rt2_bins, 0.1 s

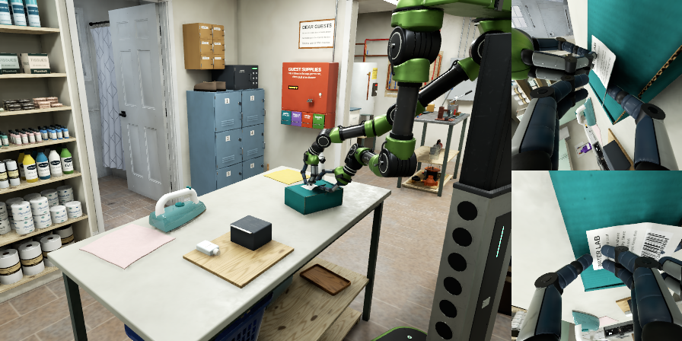R 627 156 108, -10 22 -97, -100 -3 10, 12, tips 0 -14 144, 12 14 147, -12 15 147. L 539 149 129, 80 38 -46, -49 0 -87, 25, tips 0 23 145, 12 -19 147, -12 -19 146. Base. Camera -641 1225 671, 82 -49 -29, -52 -86 0

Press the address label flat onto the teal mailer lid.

0 128 128 128 128 128 128 229 128 128 128 128 128 128 128 128 128 130 128 128 128 128 128 208 128 127 128 128 128 128 128 128 128 128 128 128
